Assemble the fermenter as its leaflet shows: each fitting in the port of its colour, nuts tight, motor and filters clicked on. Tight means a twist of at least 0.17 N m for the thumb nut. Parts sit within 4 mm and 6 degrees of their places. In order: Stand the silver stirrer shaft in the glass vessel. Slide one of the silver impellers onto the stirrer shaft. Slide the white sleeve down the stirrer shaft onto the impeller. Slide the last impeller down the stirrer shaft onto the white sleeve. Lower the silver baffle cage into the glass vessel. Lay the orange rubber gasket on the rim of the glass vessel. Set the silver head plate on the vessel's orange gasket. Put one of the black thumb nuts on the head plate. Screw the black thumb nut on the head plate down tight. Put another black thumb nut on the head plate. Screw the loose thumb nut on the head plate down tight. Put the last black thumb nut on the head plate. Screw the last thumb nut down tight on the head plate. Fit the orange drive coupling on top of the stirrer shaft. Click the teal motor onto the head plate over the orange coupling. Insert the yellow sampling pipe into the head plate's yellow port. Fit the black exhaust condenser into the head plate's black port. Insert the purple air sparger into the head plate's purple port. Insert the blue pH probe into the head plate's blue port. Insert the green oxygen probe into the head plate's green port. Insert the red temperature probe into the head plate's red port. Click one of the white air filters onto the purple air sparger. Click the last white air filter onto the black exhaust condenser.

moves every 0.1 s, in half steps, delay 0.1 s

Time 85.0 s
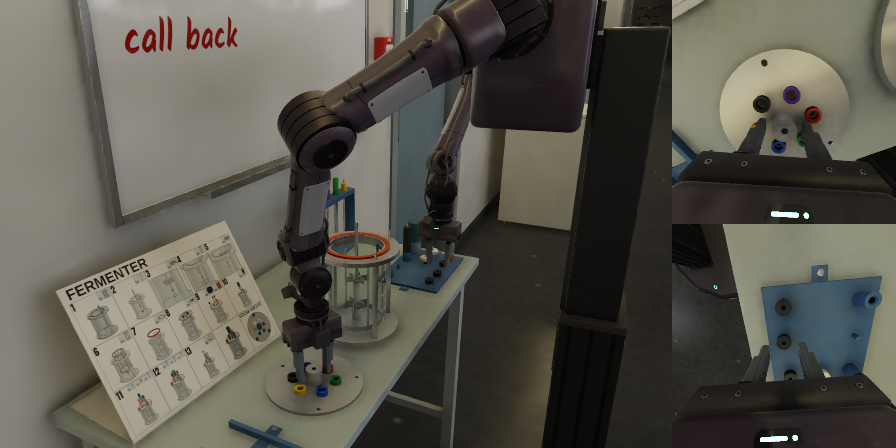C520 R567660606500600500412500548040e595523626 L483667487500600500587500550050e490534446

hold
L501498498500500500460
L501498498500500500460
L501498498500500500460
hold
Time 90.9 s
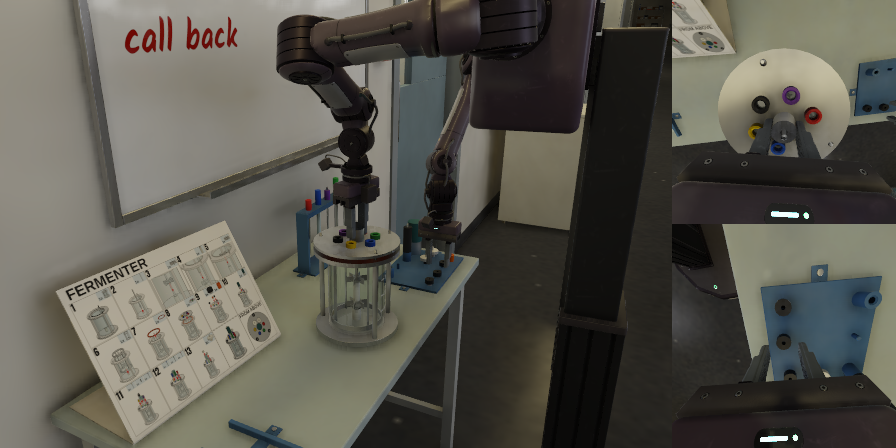C520 R567660606500600500412500548040e596523626 L507613544500600500566500575031e486509482

L502490497502500501500
hold
hold
L502500497500500500513
hold
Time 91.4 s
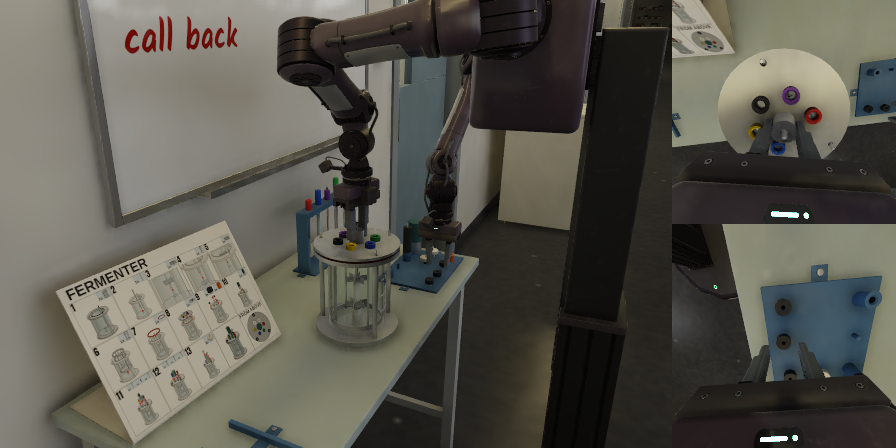C520 R567660606500600500412500548040e596523626 L507614544500600500567500575031e486509482

hold
hold
hold
hold
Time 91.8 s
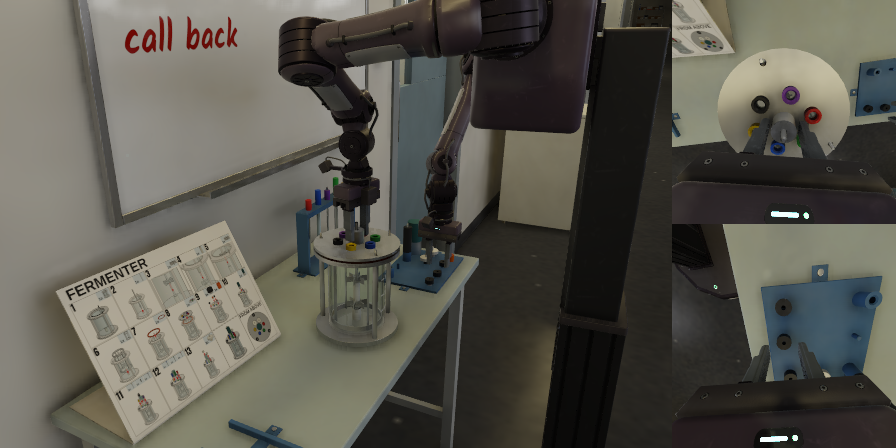C520 R567660606500600500412500548040e595523626 L508614544500600500567500575044e486509482

hold
hold
L499466497
L497436493
L476438472
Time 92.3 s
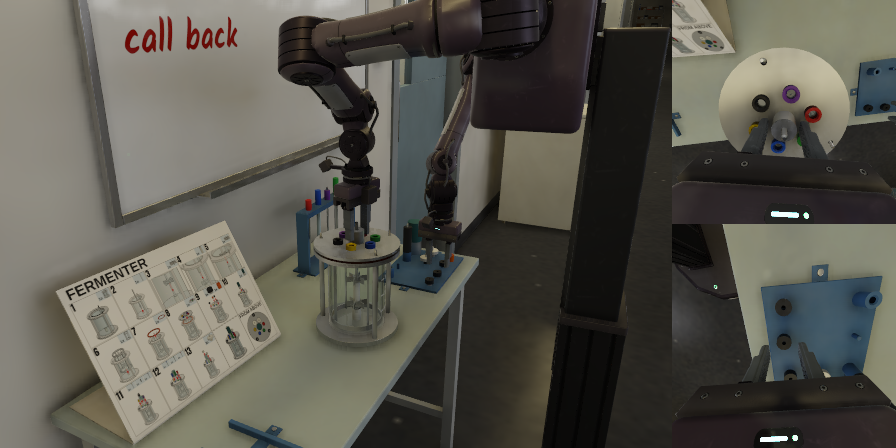C520 R567660606500600500412500548040e595523626 L508611544500600500567500575044e486508482

L450458449
L431486434
L420510429e485486437
L413520432
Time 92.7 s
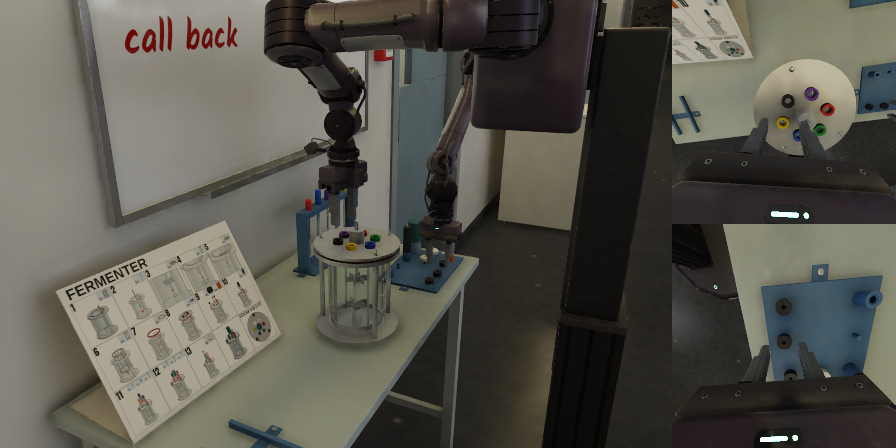C520 R567660606500600500412500548040e595523626 L498602535500600500566500575044e481501470

L410520440
L410520444
L409520446
L408522448
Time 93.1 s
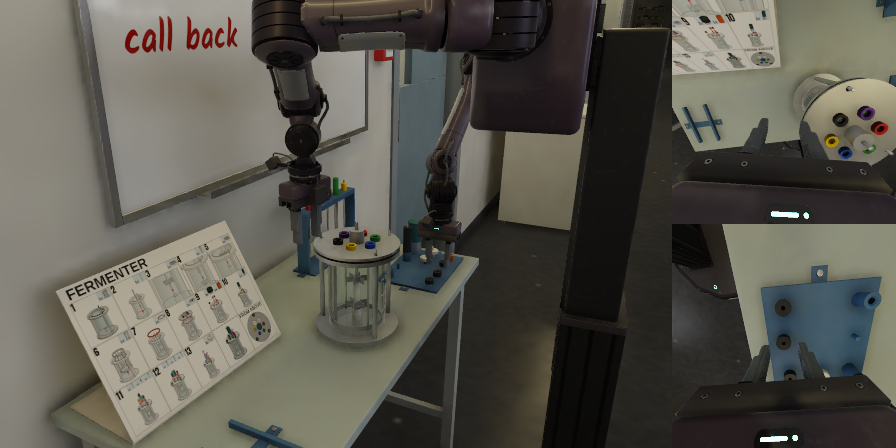C520 R567660606500600500412500548040e596523626 L477607522500600500567500575044e480500457

L408520448
L408520448
L414518452
L434514463
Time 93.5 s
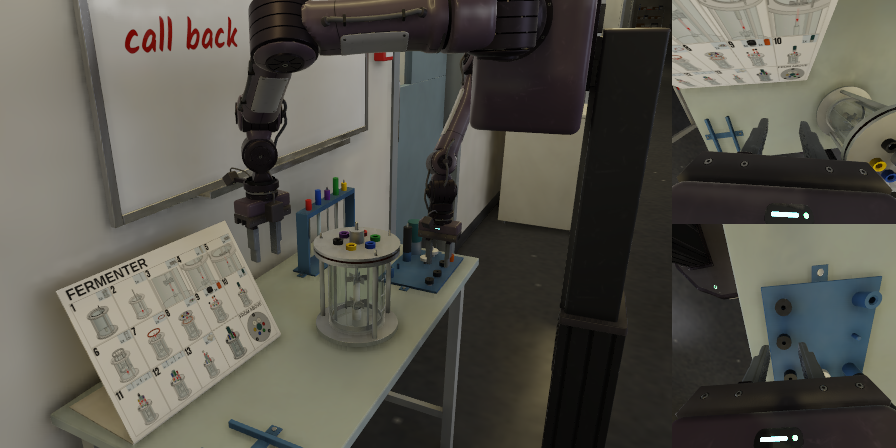C520 R567660606500600500412500548040e596523626 L457612510500600500567500575044e480501452

L455510474
L478504486
hold
hold
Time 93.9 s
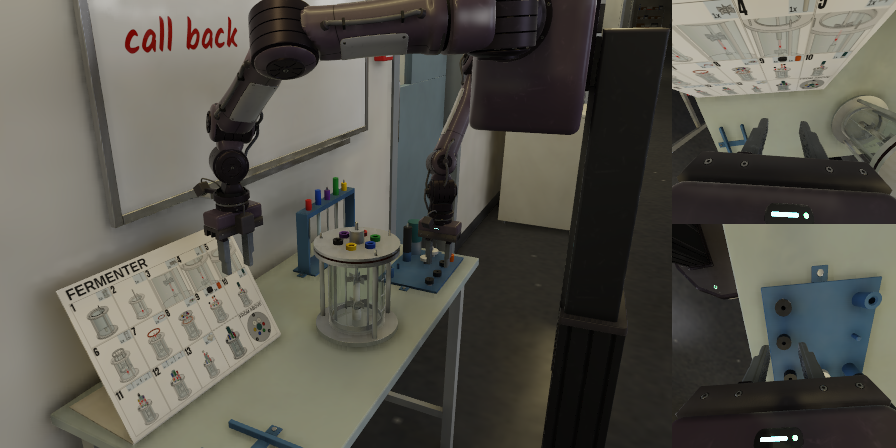C520 R567660606500600500412500548040e596523626 L445615505500600500567500575044e480503452

hold
L501498498
hold
hold
L502498501
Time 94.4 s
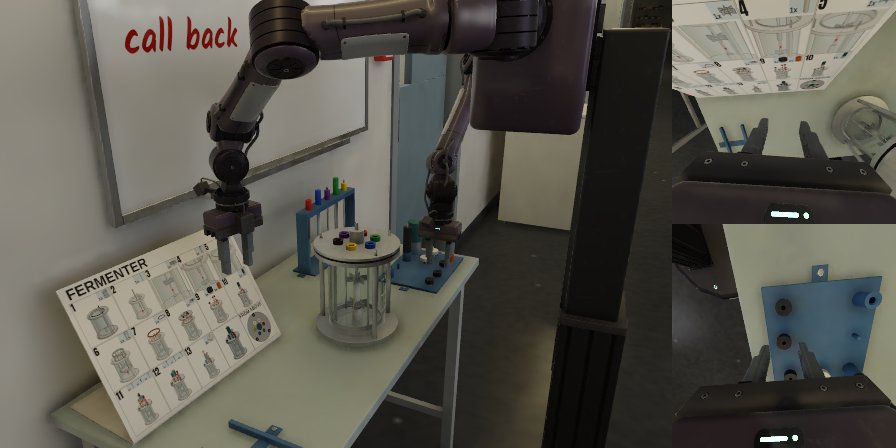C520 R567660606500600500412500548040e596523626 L445615505500600500566500575044e480503452

hold
hold
L502500497
hold
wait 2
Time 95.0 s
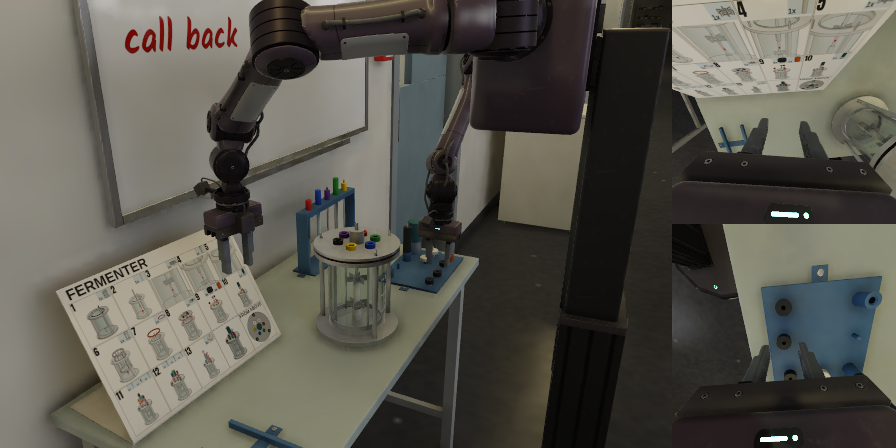C520 R567660606500600500412500548040e596523626 L445615505500600500567500575044e480503453

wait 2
R499518497
R499538497
R499540497
R501532498
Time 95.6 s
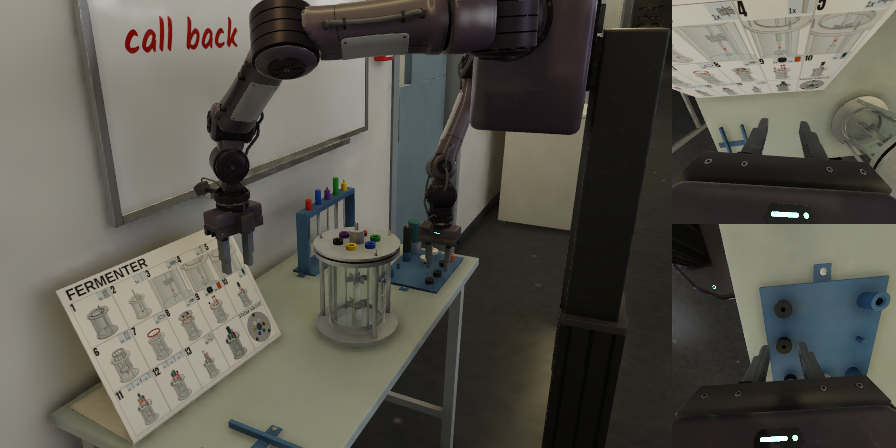C520 R567665605500600500412500548040e594526625 L445615505500600500566500575044e480503453

R501518498
hold
hold
R502498497500500500460
hold
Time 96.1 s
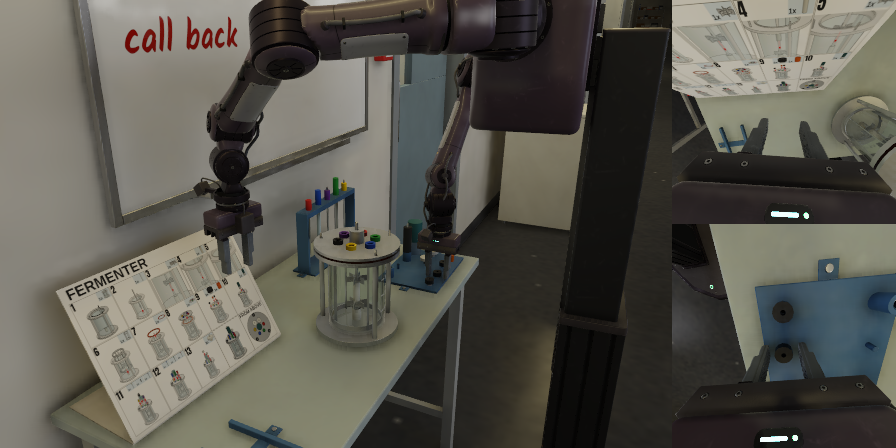C520 R567669605500600500412500548040e592530623 L445615505500600500566500575044e480503453

R501498498
hold
hold
hold
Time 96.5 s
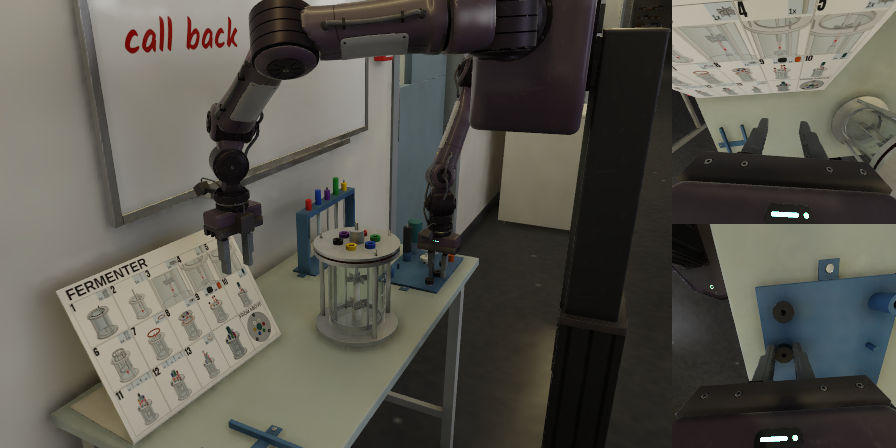C520 R567669605500600500412500548024e592530623 L445615505500600500566500575044e480503453

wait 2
R488472499500496500500 L492498473e501492496
R476444500500492500500 L479498445e500492478
R454430500500484500500 L472500423
R439426498500478500500 L472502409
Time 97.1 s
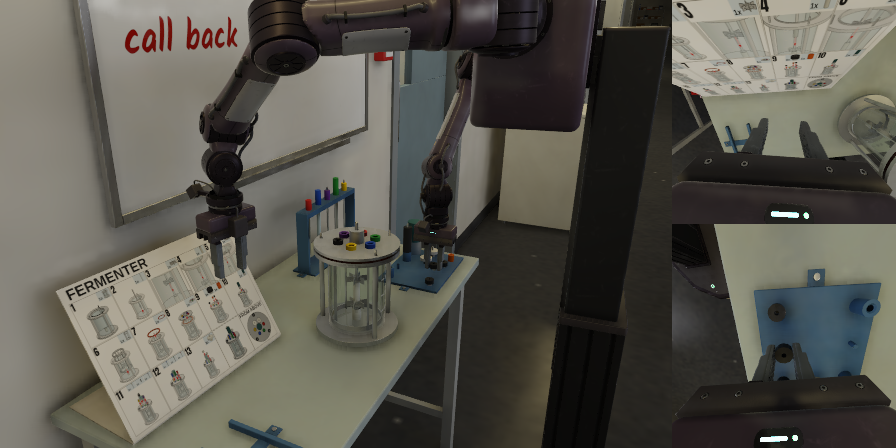C520 R563662606500600500410500544024e592525625 L442615498500600500566500575044e480502450

R428422495500476500500 L473500407
R429426491500474500500 L479500416e510508453
R430428486500474500500 L487500433
R429430481501476498500 L494500455
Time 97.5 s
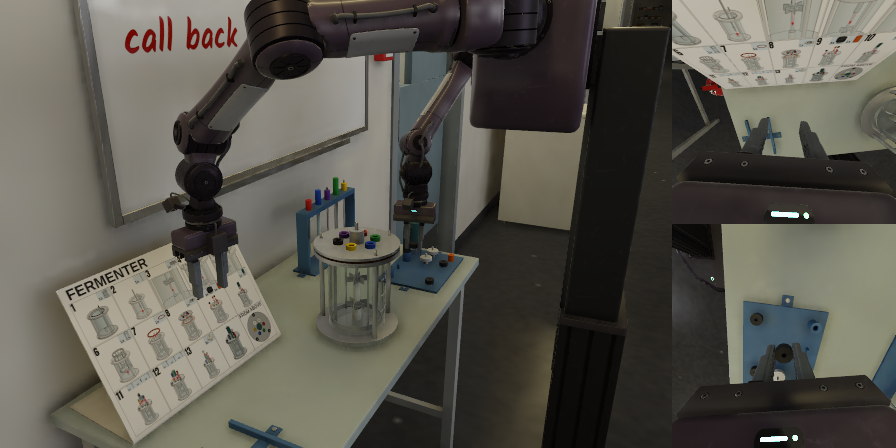C520 R547645605500600500403500526024e589517627 L436615479500600500566500575044e481502438

R426432477501476498500 L498498477
R427434473500476500500
R427436468500476500500
R429440462500474500500
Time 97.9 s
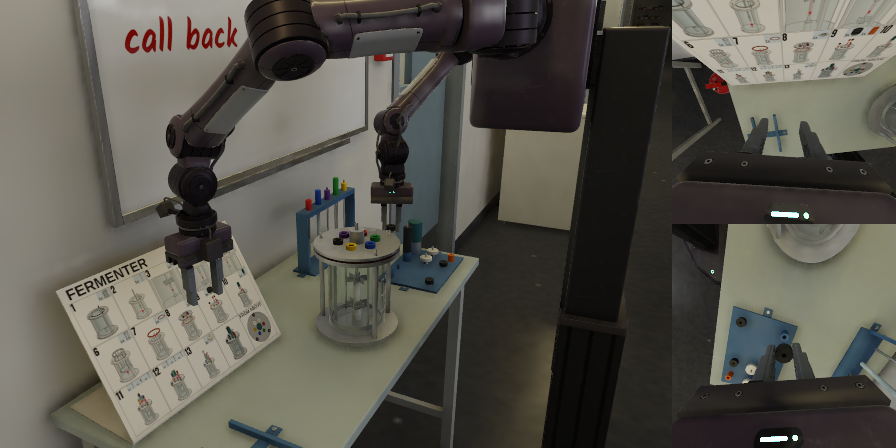C520 R531630599500600500400500507024e581511627 L436615475500600500567500575044e482502434

R427444454500474500500e434478477
R429448448500476500500e426476470
R428454442500474500500e428484464
R430460436500474500500e428492457
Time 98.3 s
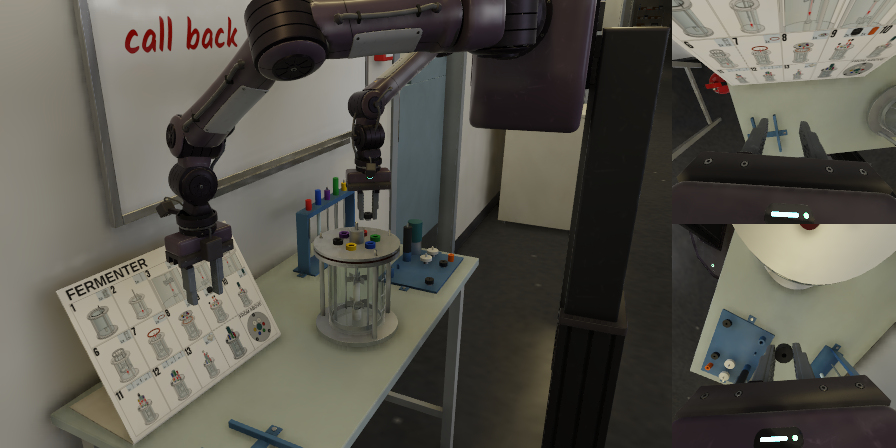C520 R514618589500600500401500487024e567505622 L436615475500600500566500575044e482502434

R434466429500474500500e427492451
R436472426502474501500e429494445
R441478422500474500500e432500440
R444482419499476502500e435498435
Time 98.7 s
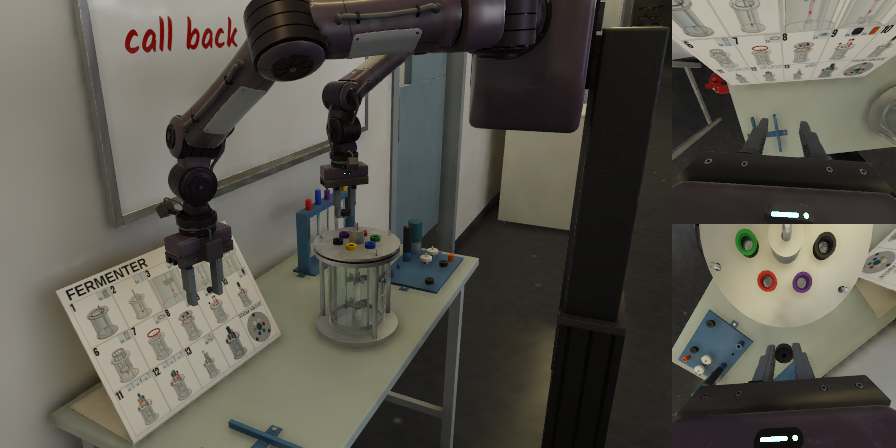C520 R499611573500600500405500467024e552503612 L436615475500600500566500575044e482502434

R451486419499476502500
R457488421500478500500
R470496437500482500500
R485502458501488503500
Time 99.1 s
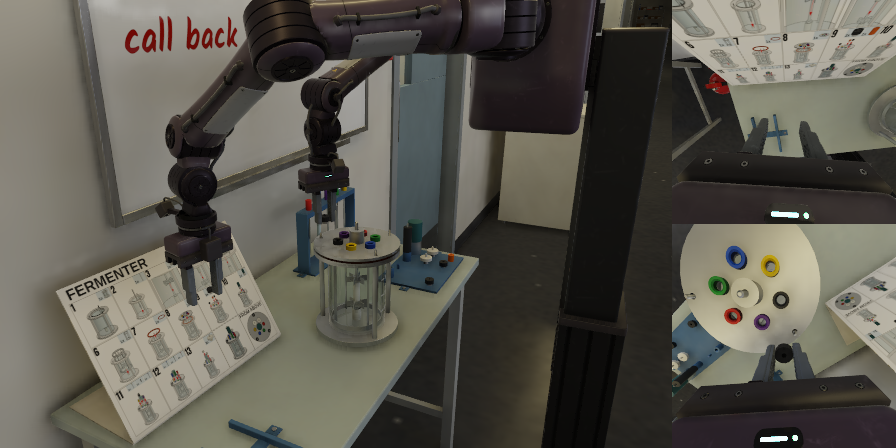C520 R488609555500600500413500451024e539503598 L436615474500600500566500575044e482502434

R495502482
R502500497
hold
hold
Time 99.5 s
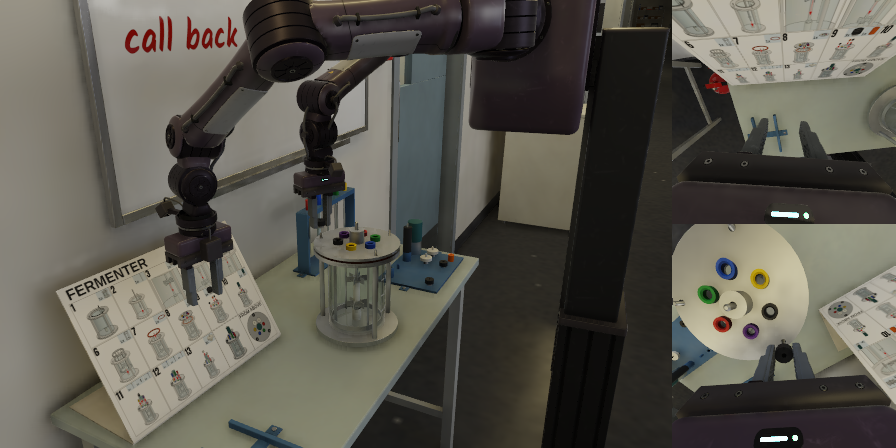C520 R486609551499600500415500448024e536504593 L436615475500600500566500575044e482502434

hold
hold
hold
R505498503
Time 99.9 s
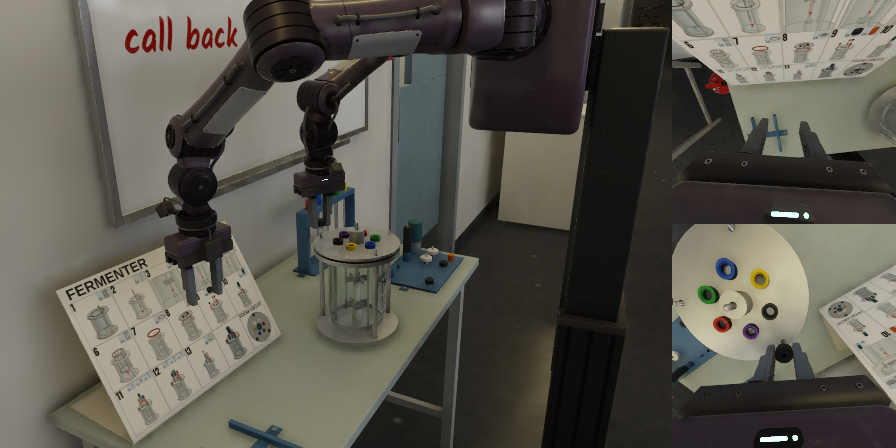C520 R486609551499600500414500448024e536504593 L436615474500600500567500575044e482502434

hold
hold
hold
L504498501
hold
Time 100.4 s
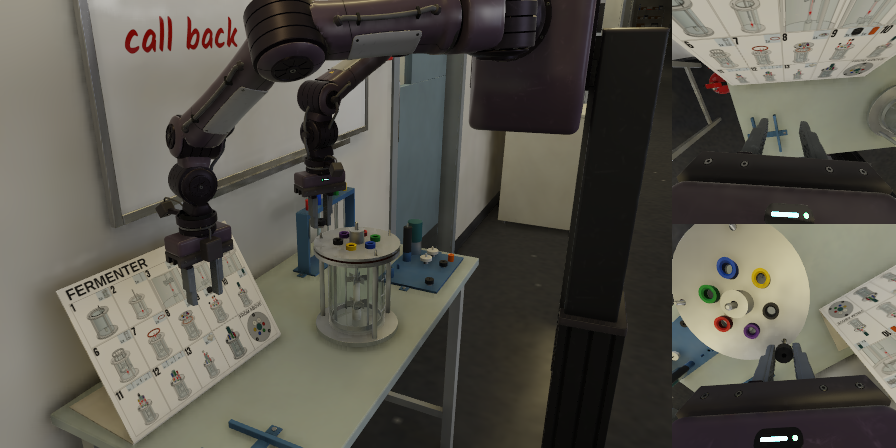C520 R486609551499600500414499448024e537504593 L436615474500600500567500575044e482502434

hold
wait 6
R504512501499500497500
R504524501
R504524501
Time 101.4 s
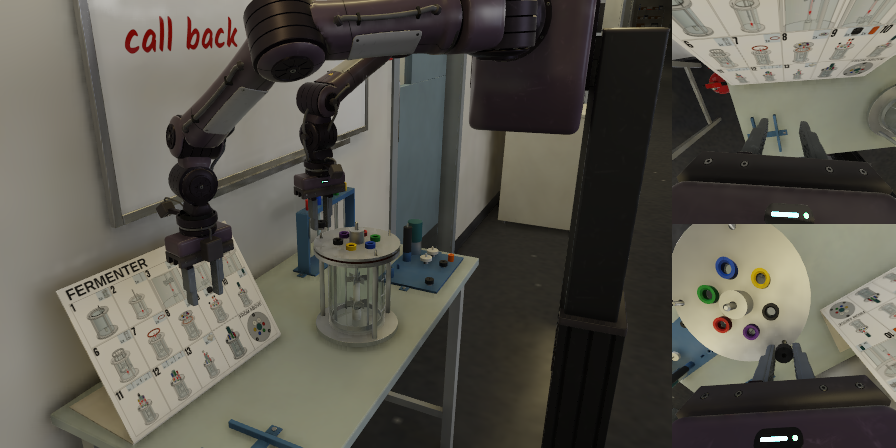C520 R487611551501600500414501448024e536504593 L436615474500600500566500575044e482502434

R503518499
R504512501
hold
hold
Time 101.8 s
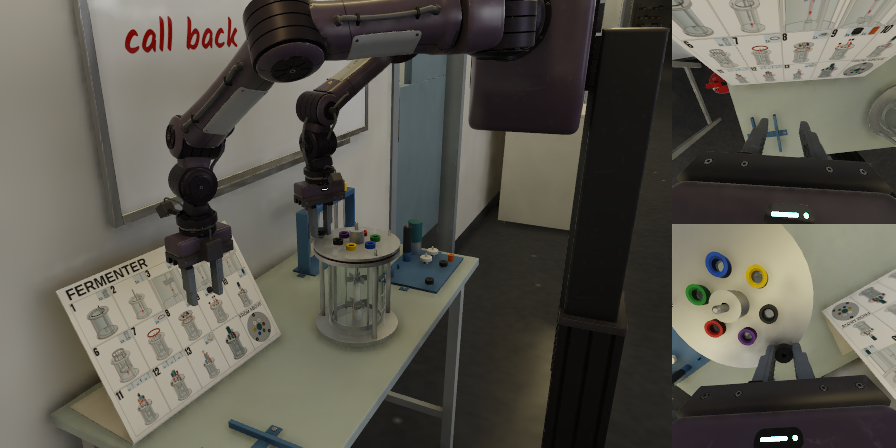C520 R486615551500600500414500448024e536507591 L436615475500600500567500575044e482502434

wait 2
R504498501500546500500
R504498501500592500500
R504498501500606500500
R504498501500608500500
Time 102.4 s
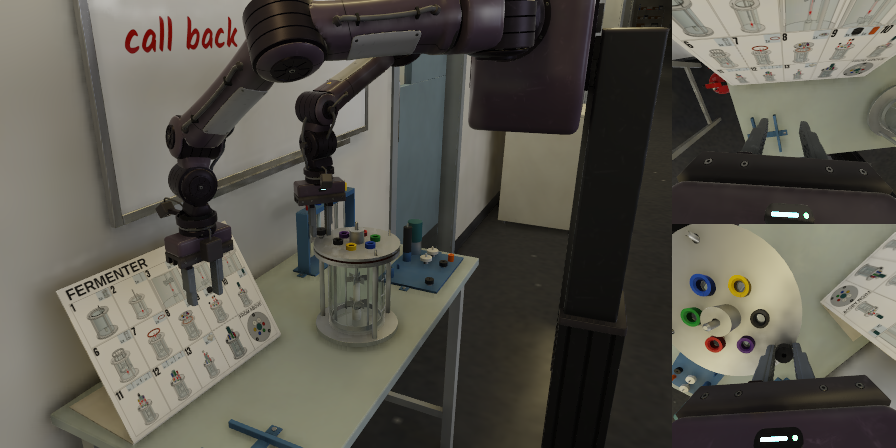C520 R486615551500600500402500480024e537510592 L436615475500600500566500575044e482502434

R504498501500610500500
R506498502500608500500
R507498500500608500500
R507498500500608500500
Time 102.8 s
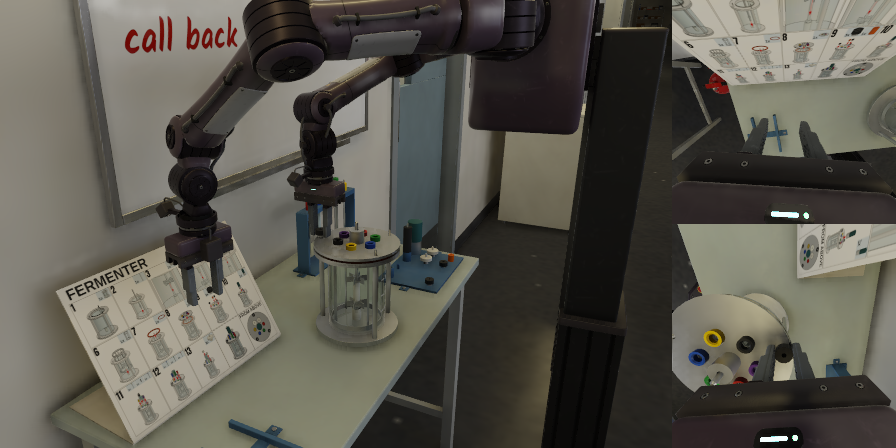C520 R486615551500600500419500559024e540516594 L436615474500600500566500575044e482502434

R507498500501608498500
R507498500501608498500e499510490
R507498500500608500500e496498492
R507498500500608500500e494502491
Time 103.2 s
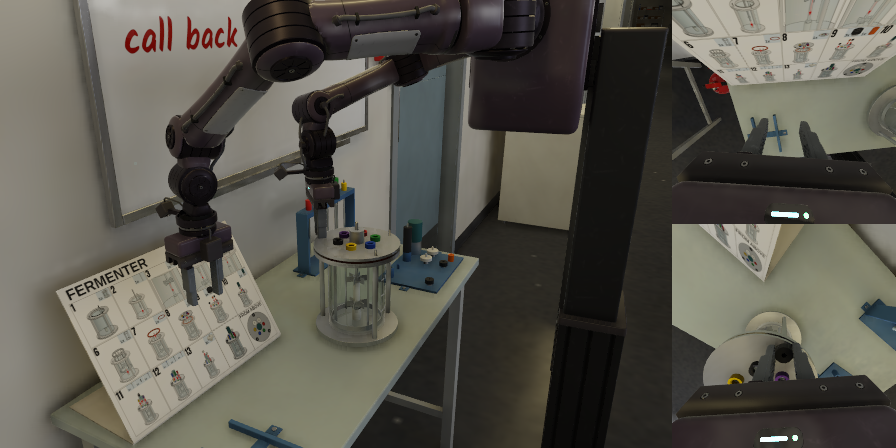C520 R486615551500600500489500599024e541521594 L436615475500600500566500575044e482502433

R507498500501608498500e494500491
R507498500501608498500e494500491
R507498500501606498500e494500491
R507498500501606498500e495506489
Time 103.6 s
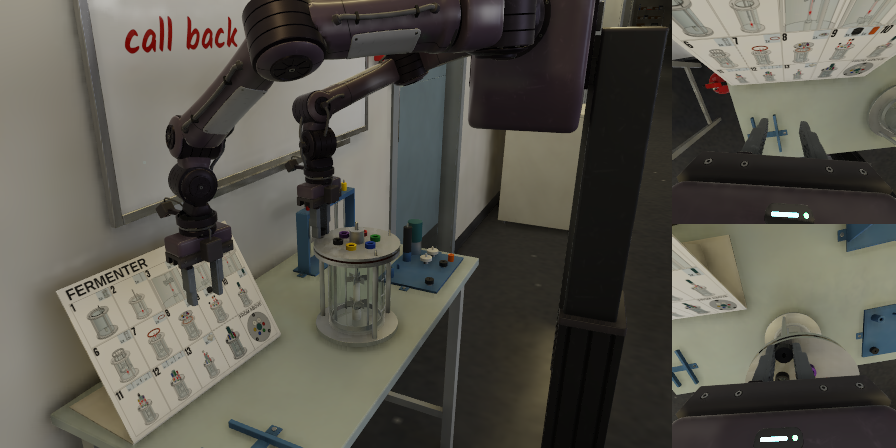C520 R486615551500600500566500575024e542521594 L436615475500600500567500575044e482502434

R506498499501608498500e497502491
R506498499501608498500e494498491
R506498499501608498500e494500491
R506498499500608500500e493496493
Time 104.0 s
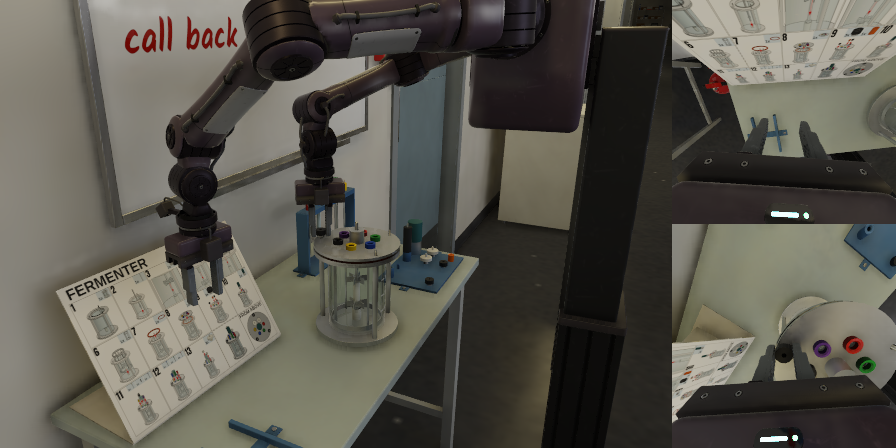C520 R486615551500600500600500503024e542521594 L436615475500600500566500575044e482502434

R506498499500608500500
R506498499500608500500e496502492
R506498499500608500500e493494493
R506500499500608500500e496500492
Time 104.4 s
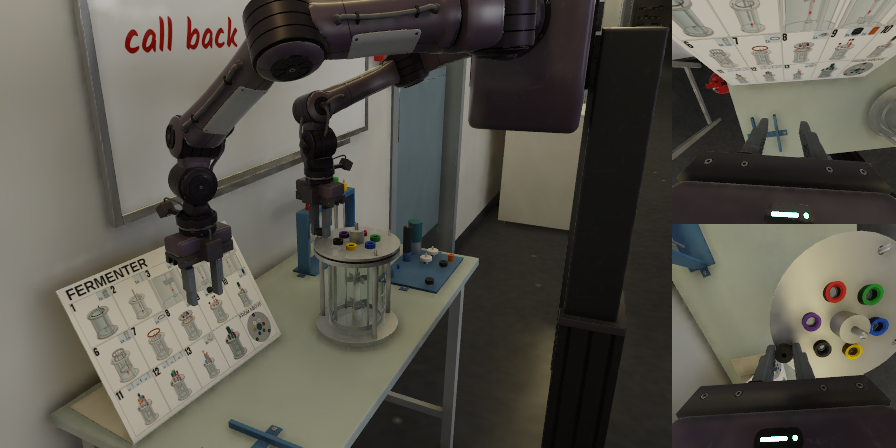C520 R486615551500600500569500428024e542522594 L436615475500600500566500575044e482502434

R506500499500608500500e497504493
R506500499500608500510e497506493
R506500499500608500509
R506500499500600500500
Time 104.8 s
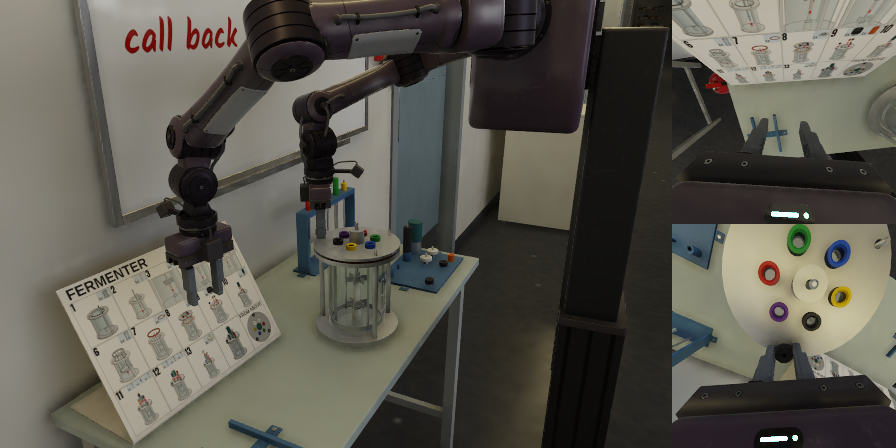C520 R486615551500600500494500400024e542522594 L436615475500600500567500575044e482502434

R504500501500562500500
R503498502
R502498501500502500500
R502498501500492500500
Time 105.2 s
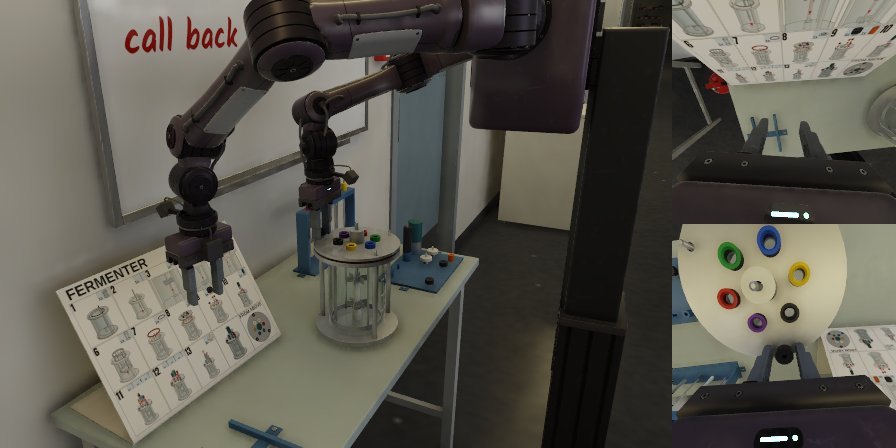C520 R487615551500600500448500415033e543525594 L436615474500600500566500575044e482502434

R502498501500454500500
R503498499500412500500e488474497
R504498501500394500500
R504496501497392501500
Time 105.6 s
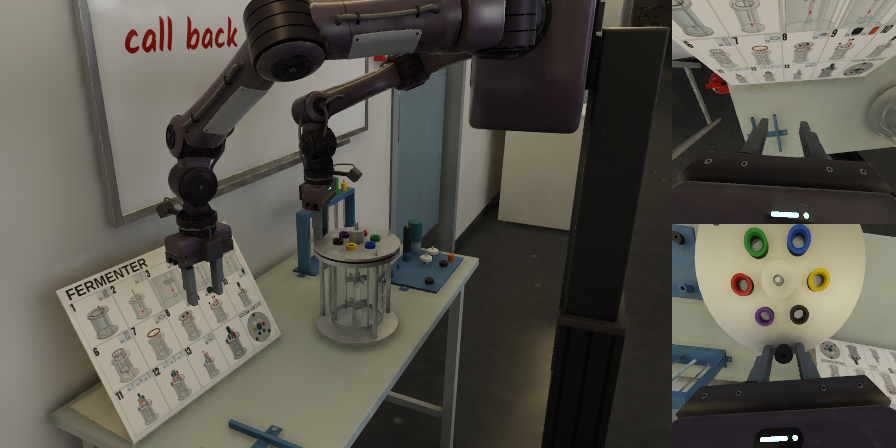C520 R487616551501600501481501402033e542523593 L436615475500600500566500575044e482502434

R504498501498392499500
R503498502500392500500e484470492
R502498501500392500500
R503498502500392500500
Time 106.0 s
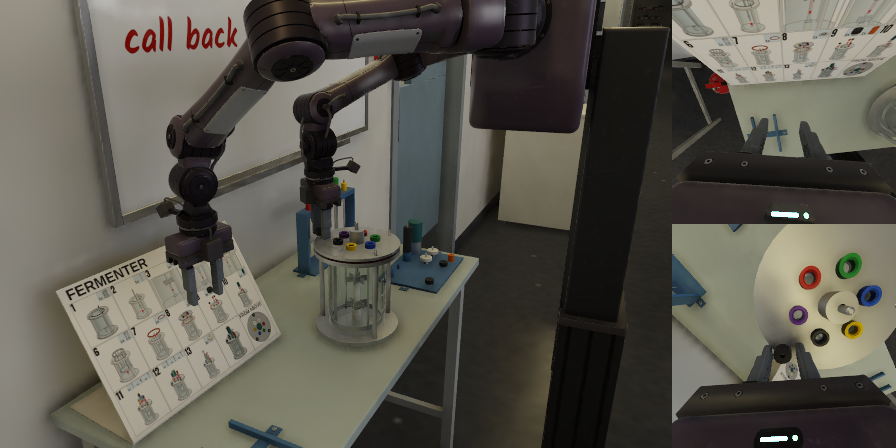C520 R487615551501600500560500420033e539517593 L436615475500600500567500575044e482502434

R504498501500392500500
R503498499499392502500e486468488
R503498499497392501500
R503498502500392500500
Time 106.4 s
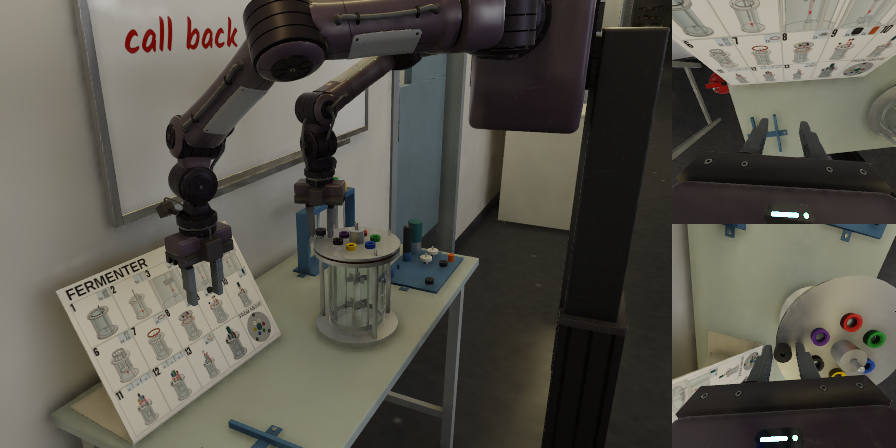C520 R487615551500600500600500490033e537510592 L436615474500600500566500575044e482502434

R503498502500392500500
R502498501500392500500e487466479
R504498501500394500500
R504498501500394500500
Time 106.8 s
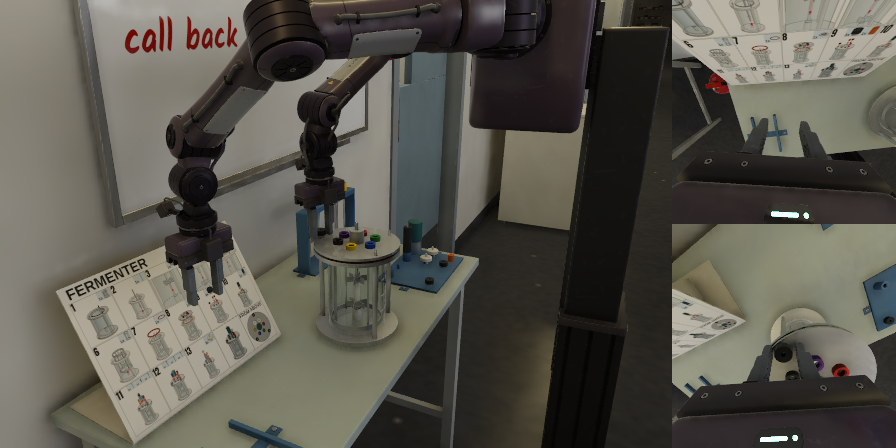C520 R487615551501600500574499567033e534503589 L436615474500600500566500575044e482502434

R503498502498392499500e490484483
R502498501497392501500e494498494
R502498501499392502500e499502497
R503500502500392500500e497502493 Le498504511
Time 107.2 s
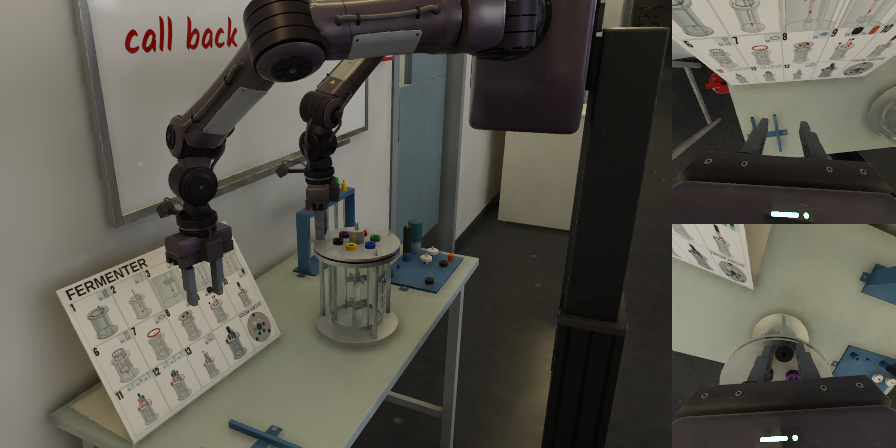C520 R487615551501600500501500600033e533498587 L436615474500600500566500575044e482502434

R504500501500392500500e496506495
R504498501500392500500e498504496
R504498501500392500500e498504496
R503498499498392499500e496504495
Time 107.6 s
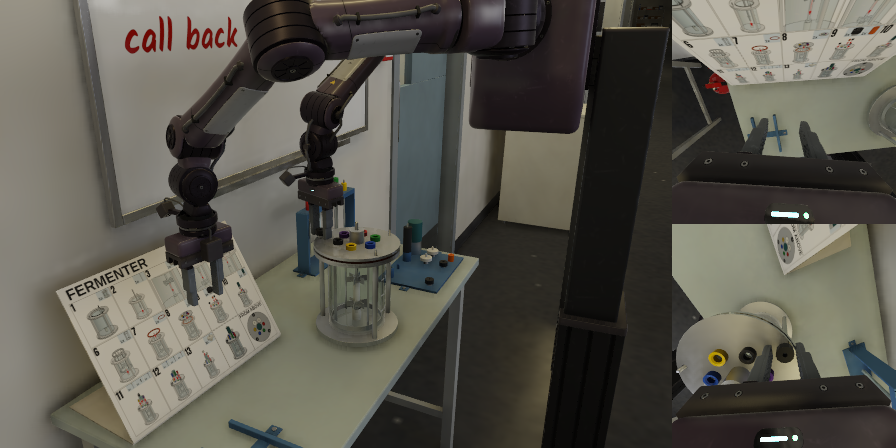C520 R487615551500600501426500568033e533498587 L436615474500600500567500575044e482502434

R503498502498392499500e499506497
R503498502500392500467e497498493 Le497502512
R502498501499392502500
R504500501500400500500
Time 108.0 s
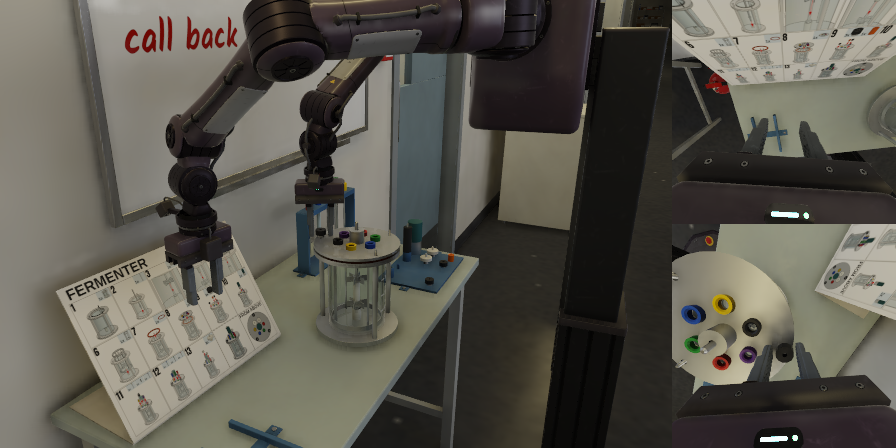C520 R487615551500600500400501491033e533497586 L436615475500600500566500575044e482502434

R504498501500438500500
hold
hold
hold
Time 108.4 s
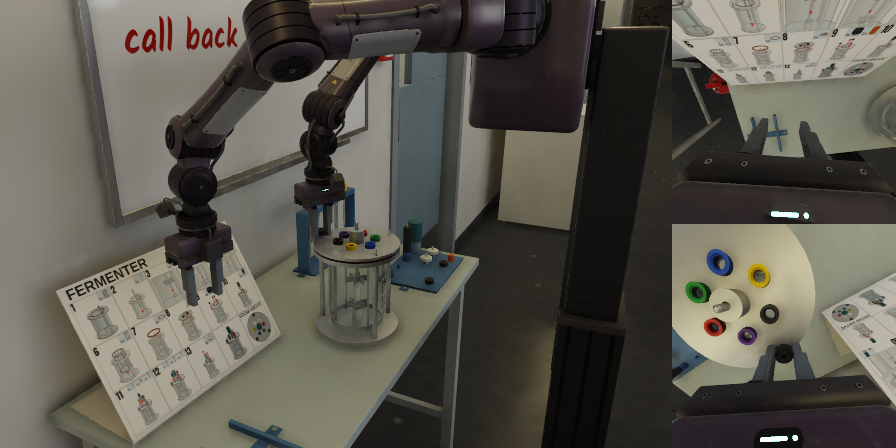C520 R486615551500600500416500446024e532494583 L436615474500600500566500575044e482502434

hold
hold
R504498501500546500500
R504498501500592500500
R504498501500608500500
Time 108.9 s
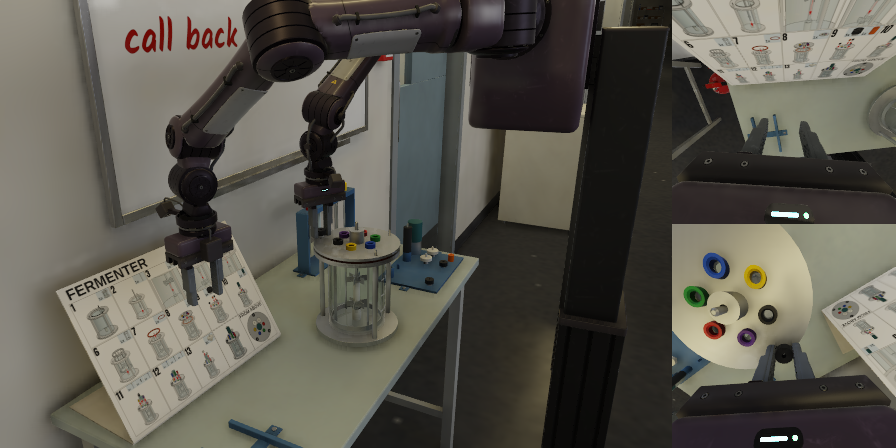C520 R486615551500600500409500458024e532495584 L436615474500600500566500575044e482502434

R504498501500610500500 L504496501
R506498502500610500500
R506498502500610500500
R506498502500610500500
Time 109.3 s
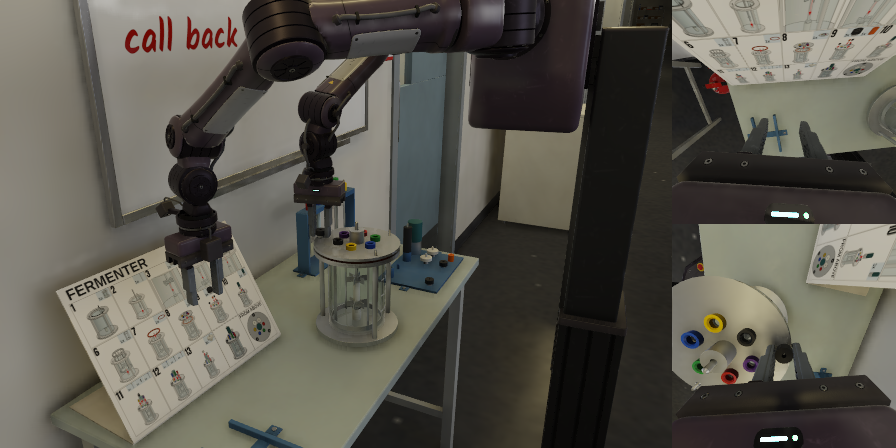C520 R486615551500600500408500538024e534502589 L436615475500600500566500575044e482502434

R507498500500610500500
R507498500500608500500
R507498500500608500500
R507498500500608500500
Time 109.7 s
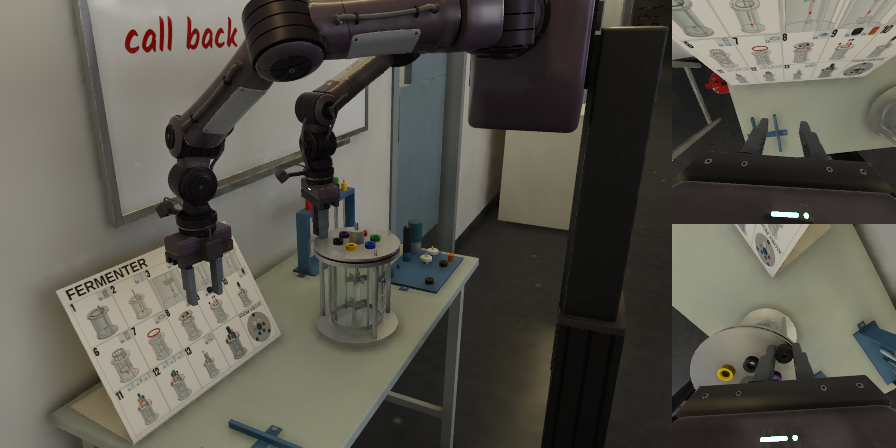C520 R486615551500600500466500594024e537510592 L436615475500600500566500575044e482502434

R507498500500610500500
R507498500500610500500
R507498500500608500500
R507498500501608498500
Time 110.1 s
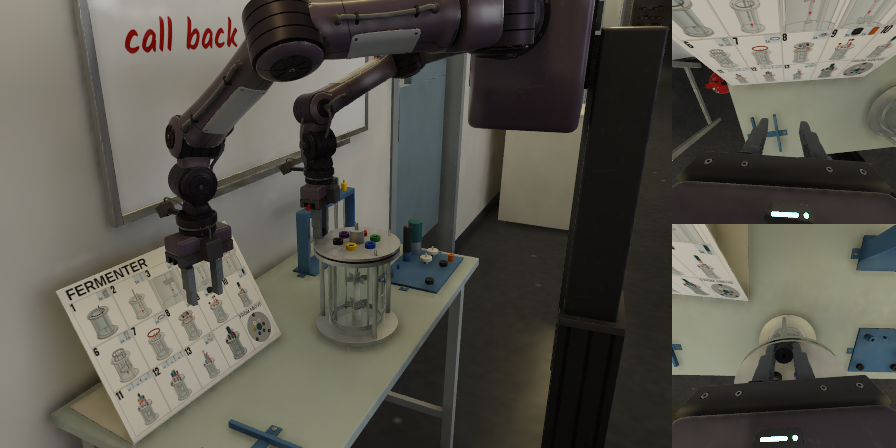C520 R486616551500600500547500588024e540517594 L436615475500600500567500575044e482502434

R507498500501608498500e503522492
R506498499500608500500e499506494
R506498499500610500500
R506498499501610498500e497504491
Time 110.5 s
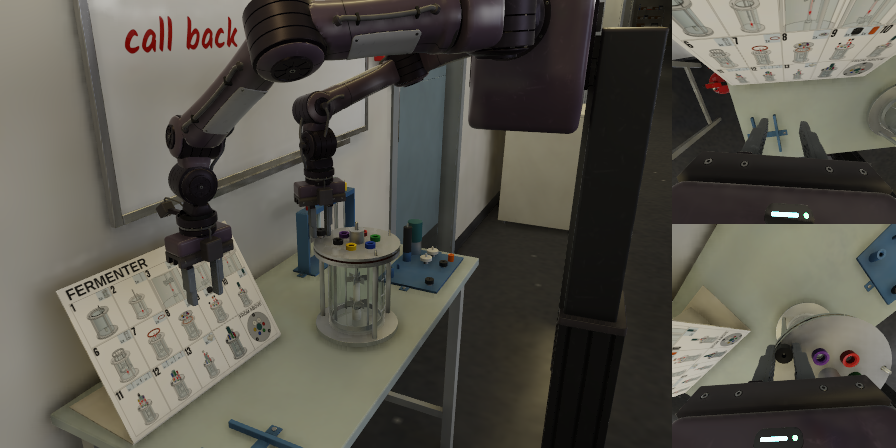C520 R486616551500600500597500525024e542521594 L436615474500600500567500575044e482502433

R506498499500608500500e492500490
R506500499500608500500e494498494
R506500499500608500500e494498494
R506500499500608500500e497502493
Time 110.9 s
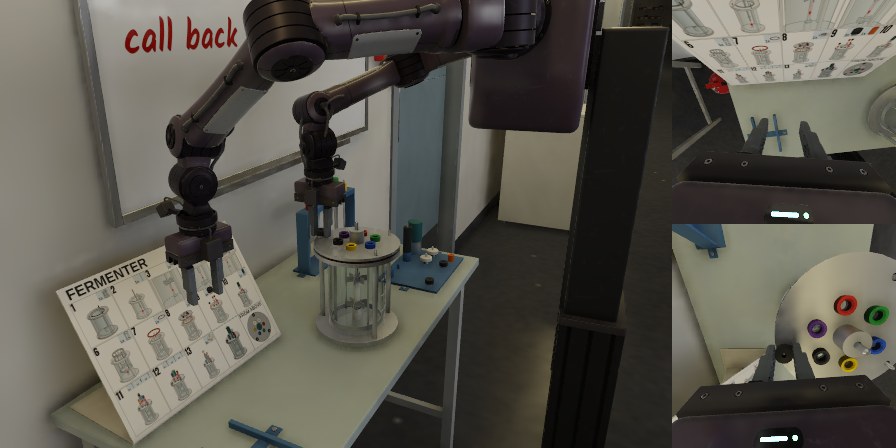C520 R486616551500600500583500445024e542522594 L436615475500600500567500575044e482502434

R506500499500608500500e496500492
R506500499500608500500e496500492
R506500499500608500510e496502492
R504500501500608500509
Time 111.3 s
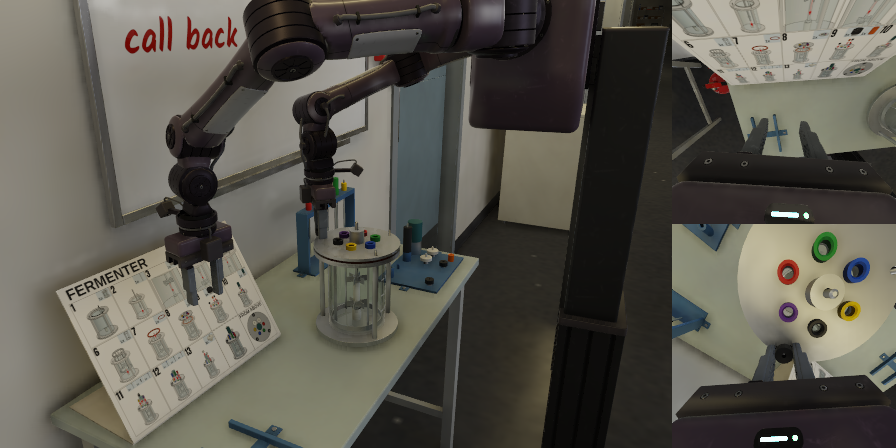C520 R487616551500600500515500401024e542522594 L436615474500600500566500575044e482502434

R504500501500602500500
R504500501500562500500
R504498501500522500500
hold
